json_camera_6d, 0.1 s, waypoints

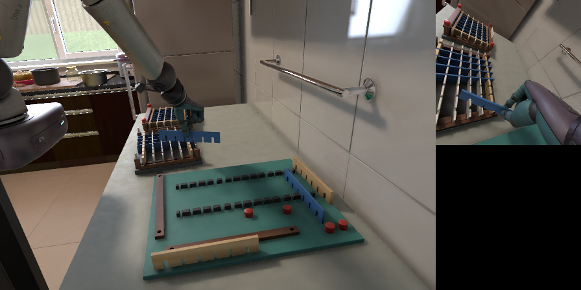R -95 -44 889, 9 89 44, 40 -44 80, 0, tips 15 38 125, 18 52 126, 6 44 68, -10 40 62, -20 39 57. Base. Camera 437, -6 -92 -40
{"arm": {"position": [-0.095, -0.044, 0.889], "rotation": [-0.910, -0.110, 0.399, 0.404, -0.439, 0.803], "gripper": 0.000, "thumb": [0.015, 0.038, 0.125], "index": [0.018, 0.052, 0.126], "middle": [0.006, 0.044, 0.068], "ring": [-0.010, 0.040, 0.062], "little": [-0.020, 0.039, 0.057]}, "base": [0.000, 0.000, 0.000]}

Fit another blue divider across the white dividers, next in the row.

{"arm": {"position": [-0.151, -0.060, 0.935], "rotation": [-0.992, 0.008, 0.128, 0.110, -0.464, 0.879], "gripper": 0.000, "thumb": [0.016, 0.045, 0.123], "index": [0.018, 0.046, 0.124], "middle": [0.006, 0.044, 0.069], "ring": [-0.010, 0.040, 0.061], "little": [-0.020, 0.039, 0.056]}, "base": [0.000, 0.000, 0.000]}
